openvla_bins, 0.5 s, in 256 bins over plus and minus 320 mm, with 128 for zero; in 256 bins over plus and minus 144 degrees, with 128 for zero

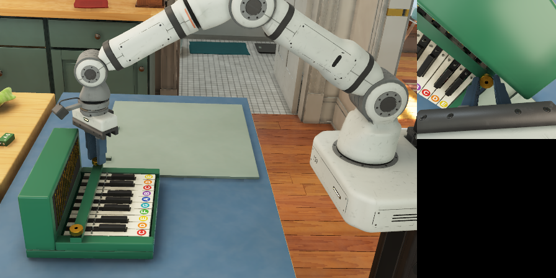R -269 42 1194, -6 89 46, -76 -34 55, 24. Camera 1571, 5 -88 -47

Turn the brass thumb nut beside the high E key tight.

128 128 128 125 176 153 0
